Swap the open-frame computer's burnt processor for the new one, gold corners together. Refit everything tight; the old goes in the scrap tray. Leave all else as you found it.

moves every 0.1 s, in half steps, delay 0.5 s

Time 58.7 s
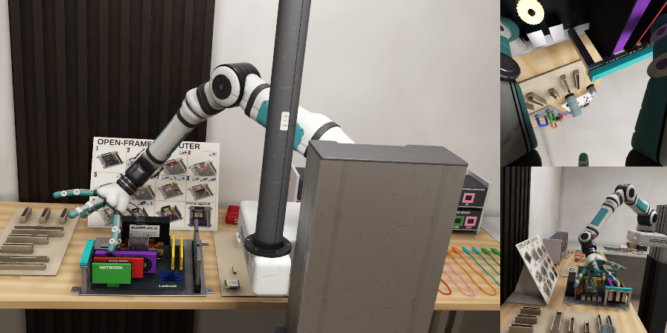C520 R403675583439567458445426462158t500387629i611464630m569596629r431595629l387464628e500562564

R482496508t500493492
R478496501
R477496493
R478496483
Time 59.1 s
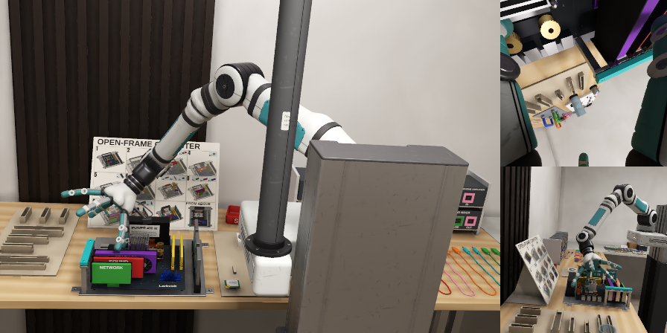C520 R406676588439567458444426463158t500382627i611464630m569596629r431595629l387464628e501562566

R485498474t500493492
R498498469
R510500469t500492492
R523500472
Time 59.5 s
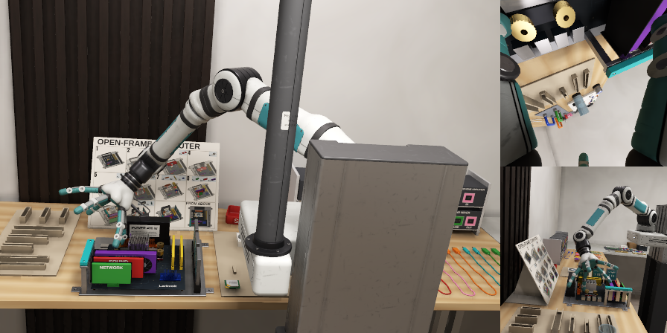C520 R402676591439568459444427462158t500383627i611464630m569596629r431595629l387464628e499566567

R532502484
R536504498
R532504511t500488490
R525502523t500488489
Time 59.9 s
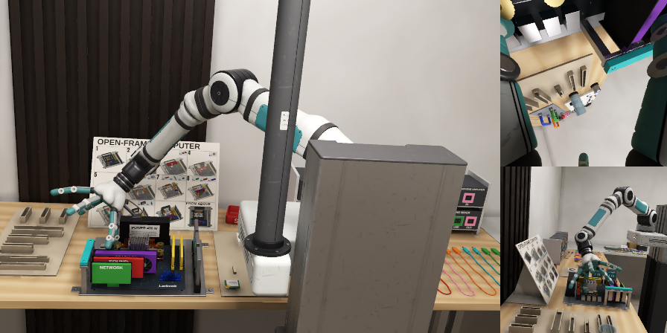C520 R399675587439567458446426460158t500384627i611464630m569596629r431595629l387464628e498566565

R515502526
R503498524
R495498519
R488496514
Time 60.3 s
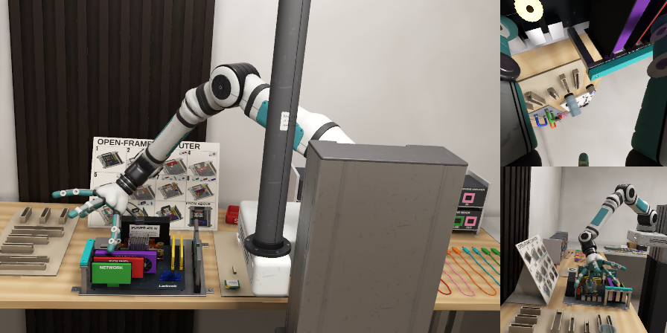C520 R403675583439567458446425462158t500385628i611464630m569596629r431595629l387464628e500562564

R481496511
R476496503
R475496494t500492492
R472494484
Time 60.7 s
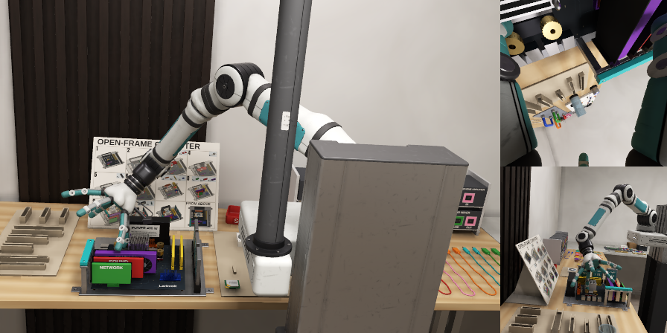C520 R406676588439567458444426463158t500382627i611464630m569596629r431595629l387464628e501563567

R475494473
R488496463t500493492
R500498465
R505498481t500495495
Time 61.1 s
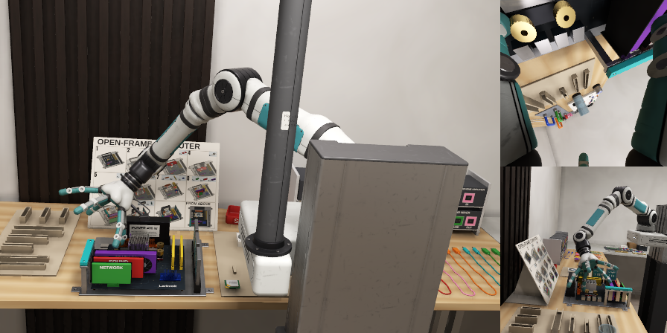C520 R403676591439568459444426462158t500382626i611464630m569596629r431595629l387464628e500566567

R503496494t500499499
Rt500501500
hold
R507498496
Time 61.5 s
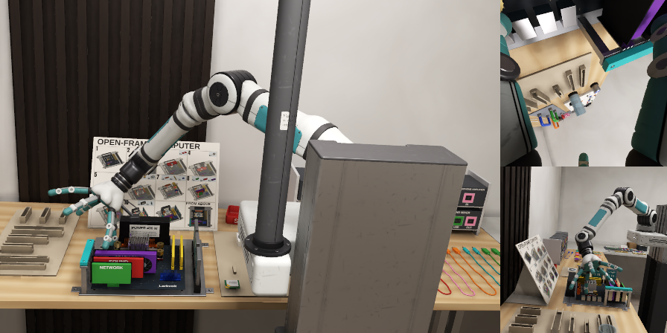C520 R397675585439567458445426461158t500382626i611464630m569596629r431595629l387464628e497566564

R523498489
R535496489
R535498505
R527498519
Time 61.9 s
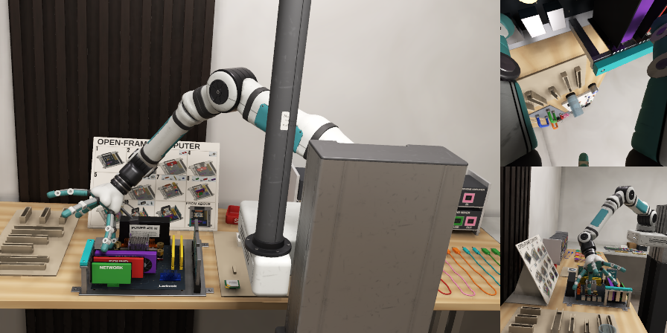C520 R398675584439567458445426462158t500384627i611464630m569596629r431595629l387464628e497565563

R520500523
R512500525t500497498
R504498526t500496498
R494498525t500497498
